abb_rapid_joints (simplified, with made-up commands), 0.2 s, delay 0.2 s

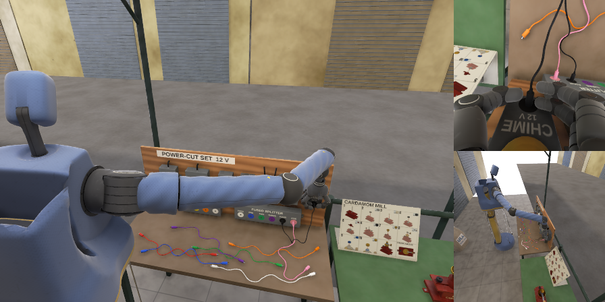R joints 62 71 -62 47 -77 -5 -25, 688 -983 203, 14 -2 -99, 4 100 -2, 21, tips 0 -22 158, 15 21 160, -15 21 160. Torso joints 909. Base. Camera -593 -644 1197, 88 11 -46, 11 -99 -1
MoveAbsJ [62.1,71.0,-62.4,46.8,-76.9,-5.0,-25.3], v10, fine, tool0;
g_MoveTo 20.6;
Set_thumb [0.0,-22.4,158.1];
Set_index [15.2,20.5,159.8];
Set_middle [-15.2,20.8,159.8];
Set_torso [909.3];
Set_base [0.0,0.0,0.0];

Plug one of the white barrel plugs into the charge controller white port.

MoveAbsJ [60.0,75.6,-60.7,54.4,-78.0,-4.0,-20.4], v200, fine, tool0;
g_MoveTo 20.3;
Set_thumb [0.0,-22.3,158.2];
Set_index [15.2,20.2,159.6];
Set_middle [-15.2,21.6,160.3];
Set_base [0.0,-0.1,0.0];
